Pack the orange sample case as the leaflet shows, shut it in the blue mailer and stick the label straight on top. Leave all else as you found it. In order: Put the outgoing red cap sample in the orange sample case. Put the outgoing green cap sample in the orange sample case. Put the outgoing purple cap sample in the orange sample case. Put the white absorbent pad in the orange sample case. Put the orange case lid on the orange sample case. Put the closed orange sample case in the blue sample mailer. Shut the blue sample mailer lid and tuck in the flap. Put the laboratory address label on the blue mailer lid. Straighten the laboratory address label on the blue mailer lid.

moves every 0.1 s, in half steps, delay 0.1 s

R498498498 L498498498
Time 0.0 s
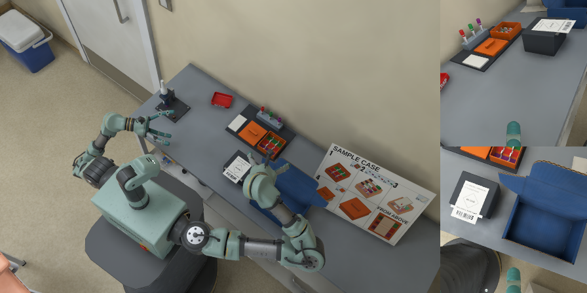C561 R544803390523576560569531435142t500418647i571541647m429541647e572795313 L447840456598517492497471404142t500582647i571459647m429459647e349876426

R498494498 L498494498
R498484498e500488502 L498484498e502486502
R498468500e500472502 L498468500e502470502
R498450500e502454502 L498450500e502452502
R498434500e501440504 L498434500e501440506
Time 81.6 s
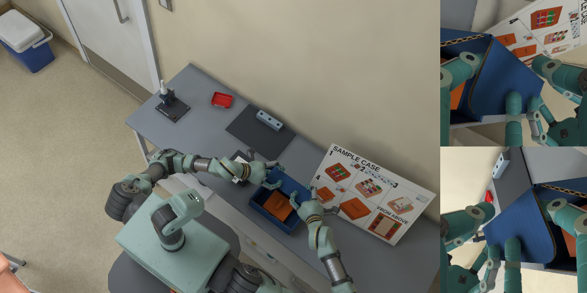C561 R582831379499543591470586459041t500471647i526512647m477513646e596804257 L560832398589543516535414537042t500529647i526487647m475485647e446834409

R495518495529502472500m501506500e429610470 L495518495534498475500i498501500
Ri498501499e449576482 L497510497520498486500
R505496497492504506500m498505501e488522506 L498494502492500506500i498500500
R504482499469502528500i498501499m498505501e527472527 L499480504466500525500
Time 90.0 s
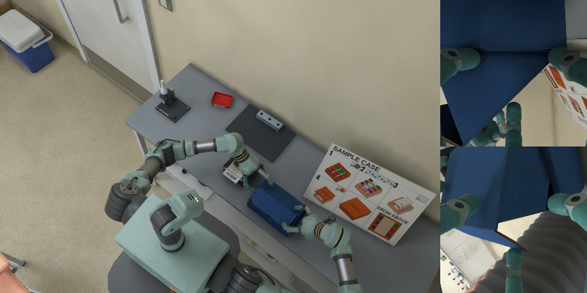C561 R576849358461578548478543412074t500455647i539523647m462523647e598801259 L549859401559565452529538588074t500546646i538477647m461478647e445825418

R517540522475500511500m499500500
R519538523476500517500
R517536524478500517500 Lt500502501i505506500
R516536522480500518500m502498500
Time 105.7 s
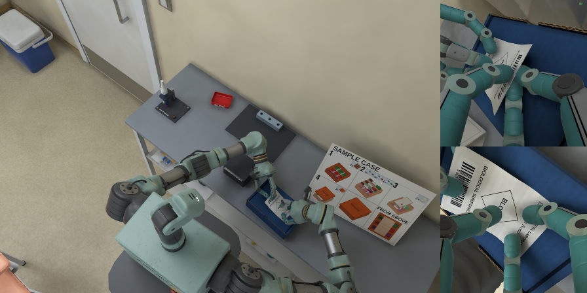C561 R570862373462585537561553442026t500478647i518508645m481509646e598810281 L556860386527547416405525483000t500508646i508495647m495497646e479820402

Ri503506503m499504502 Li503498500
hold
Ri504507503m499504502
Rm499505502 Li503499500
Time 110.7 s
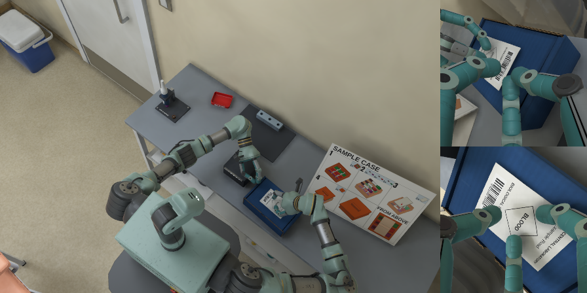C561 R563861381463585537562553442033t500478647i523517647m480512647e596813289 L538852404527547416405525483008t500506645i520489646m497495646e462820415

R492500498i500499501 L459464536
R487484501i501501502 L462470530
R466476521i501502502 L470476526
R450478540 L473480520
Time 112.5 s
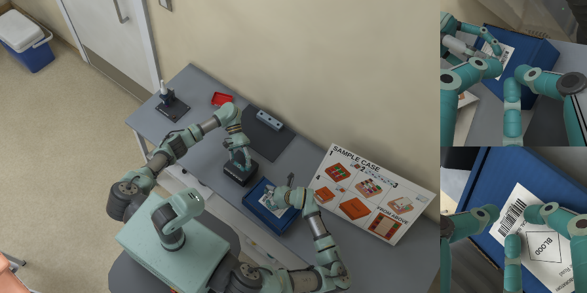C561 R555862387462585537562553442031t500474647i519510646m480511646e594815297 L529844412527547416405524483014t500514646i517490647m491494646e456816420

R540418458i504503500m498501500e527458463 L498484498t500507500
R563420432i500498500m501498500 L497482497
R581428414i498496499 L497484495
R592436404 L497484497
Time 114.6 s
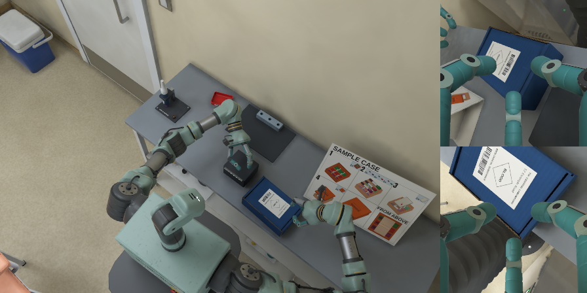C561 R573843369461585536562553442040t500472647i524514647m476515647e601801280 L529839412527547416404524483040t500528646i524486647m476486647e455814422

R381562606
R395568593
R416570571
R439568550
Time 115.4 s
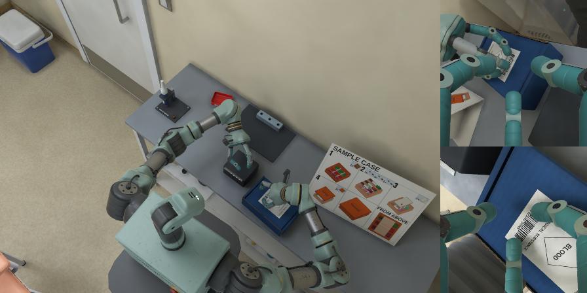C561 R551861390461585536562553442040t500472647i524514646m476515647e593816301 L529839412527547416405525483040t500528646i524486647m476486647e454814422

hold
hold
Ri501503501
R496506499i501504502
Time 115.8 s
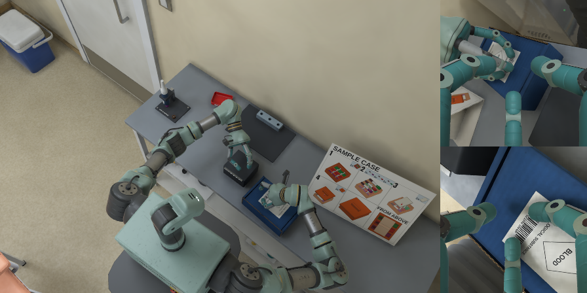C561 R551862390462585537562553442038t500472647i523511645m476512646e592816301 L529839412527547416405525483040t500528646i524486647m476486647e455814422

R496502499m500503501
R496478499i502505502
R499452496i502506502e509484506
R517426479i503506502m499503501e521468488
R540410458i501501500m499500500
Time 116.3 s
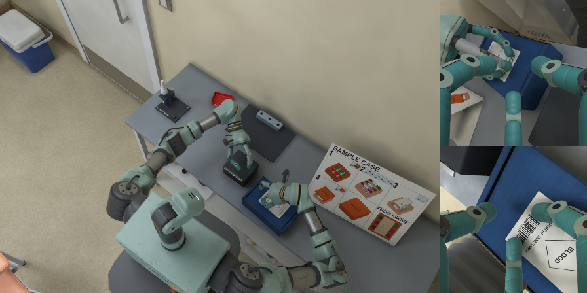C561 R551858390462585536562553442041t500472647i525516647m476515647e593815301 L529839412527547416405524483040t500528646i524486647m476486647e454814422

R567412429i500498499
R587422407m500499499
R600430394
R605436389
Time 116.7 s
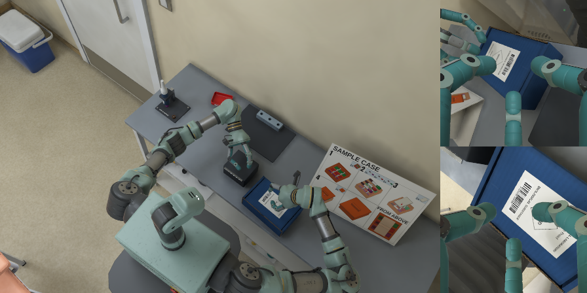C561 R562846379462585537562553442041t500472647i525515646m476514646e600806289 L529839412527547416405525483040t500528646i524486647m476486647e454814422

R604438392
R599442399
R585450413
R567458429
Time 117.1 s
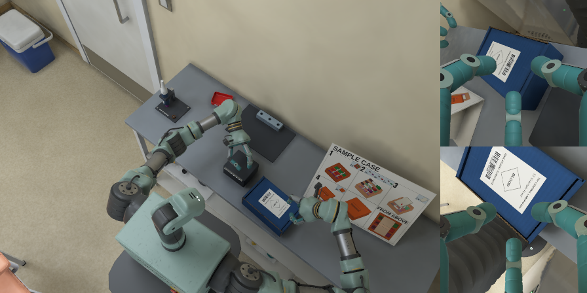C561 R578838364462585537561553442041t500472647i525514646m476514646e602795272 L529839412527547416404524483040t500528646i524486647m476486647e454814422

R544470452
hold
hold
hold
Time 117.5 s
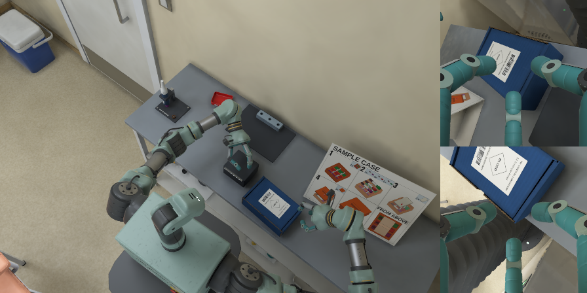C561 R583834358461585537561553442041t500472647i525514646m476514646e603791266 L529839412527547416404524483040t500528646i524486647m476486647e454814422

hold
hold
hold
hold
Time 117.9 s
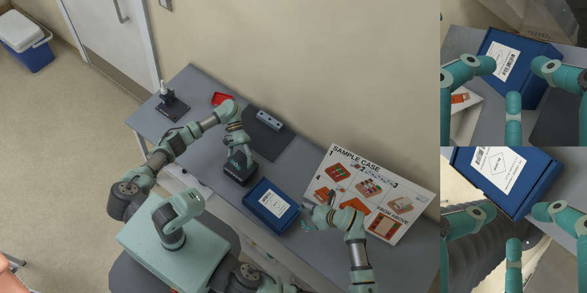C561 R583834358461585536561553442041t500472647i525514646m476514646e603791266 L529839412527547416404524483040t500528646i524486647m476486647e454814422

hold
hold
hold
hold
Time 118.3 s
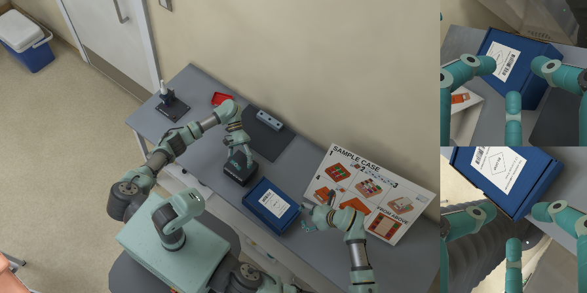C561 R583834358462585536562553442041t500472647i525514646m476514646e603791266 L529839412527547416404524483040t500528646i524486647m476486647e454814422

done
